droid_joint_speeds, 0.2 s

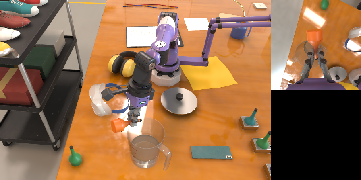R joints 7 39 53 37 77 -162, 425 -108 187, 14 -15 -98, -87 -49 -5, 9. Camera 874 -54 762, -71 -7 -70, -10 100 0

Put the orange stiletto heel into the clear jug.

[-0.46, -0.13, 0.24, 0.22, -0.09, -0.34, 1.00]
